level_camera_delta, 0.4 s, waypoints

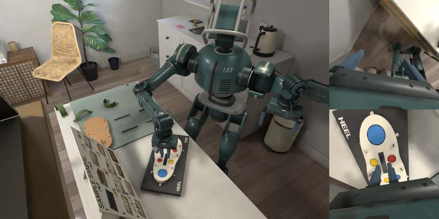R -13 801 639, 0 100 0, -98 0 19, 19. L 451 624 636, 0 100 0, -83 0 55, 110. Base. Camera 876, -1 63 77, 100 2 0

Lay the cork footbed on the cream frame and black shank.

R394464552500478500540 L500500500 B500500500
